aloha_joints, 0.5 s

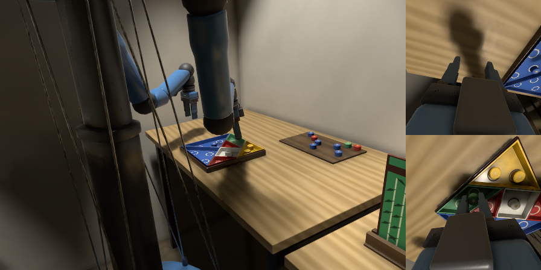R joints -25 9 98 -10 -105 82, 470 -80 63, 9 -15 -98, -87 -50 0, 25. L joints 0 19 93 0 -112 -26, 541 219 108, 0 0 -100, -43 -90 0, 60. Torso joints 716. Base. Camera -586 -640 485, 77 55 -33, 55 -83 -9
[0.006, 0.329, 1.622, -0.001, -1.948, -0.446, 0.64, -0.429, 0.150, 1.712, -0.182, -1.835, 1.425, 0.27, 0.716, 0.000, 0.000, 0.000]

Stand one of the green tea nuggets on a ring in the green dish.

[0.006, 0.328, 1.622, -0.001, -1.948, -0.446, 0.64, -0.429, 0.141, 1.635, -0.179, -1.753, 1.441, 0.25, 0.716, 0.000, 0.000, 0.000]
